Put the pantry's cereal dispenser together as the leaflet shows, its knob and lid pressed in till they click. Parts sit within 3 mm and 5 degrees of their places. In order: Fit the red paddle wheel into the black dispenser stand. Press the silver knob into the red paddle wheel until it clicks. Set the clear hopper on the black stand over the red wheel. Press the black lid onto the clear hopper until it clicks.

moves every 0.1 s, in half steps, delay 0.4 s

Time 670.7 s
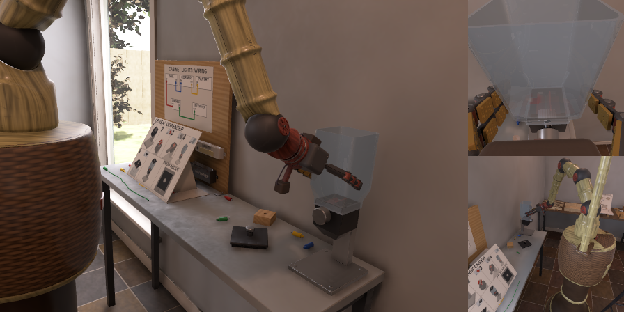C515 R563565447569548555563500422110e465441422

hold
hold
hold
hold
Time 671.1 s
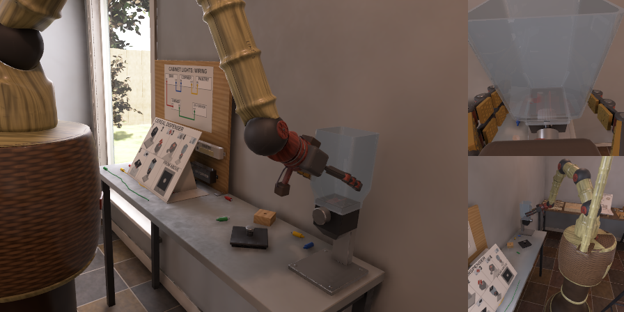C515 R563565447569547555563500422110e466442421

R495494502500500500522
hold
hold
hold
hold
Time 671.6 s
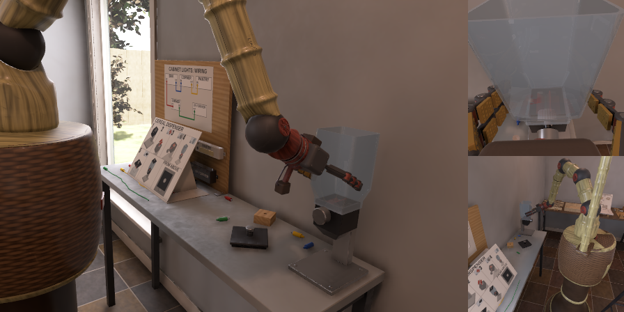C515 R564565447568548555563500422110e465441422

hold
hold
R497498501
hold
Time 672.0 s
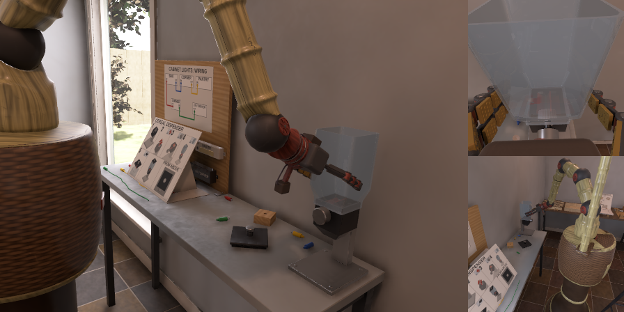C515 R563565447568548555563500422112e465441422

hold
hold
hold
R481484489
